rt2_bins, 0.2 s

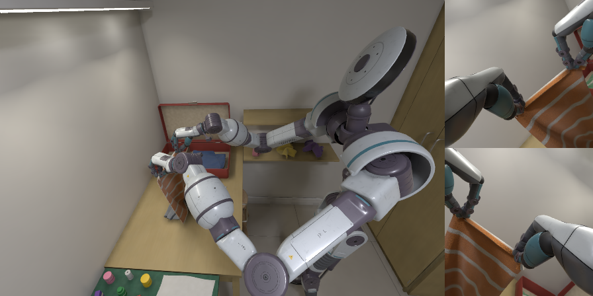R 801 -161 433, 48 2 -88, 88 4 48, 0, tips 19 49 153, 30 57 153, 6 64 155. L 832 34 432, 43 -19 -88, -81 35 -47, 0, tips 21 -49 153, 31 -60 154, 6 -63 154. Base. Camera 441 740 1056, 10 -82 -56, -99 -9 -6

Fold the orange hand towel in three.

0 128 128 128 128 128 128 255 128 128 128 128 128 128 128 128 128 128 128 128 128 128 128 255 128 128 128 128 128 128 128 128 128 128 128 128
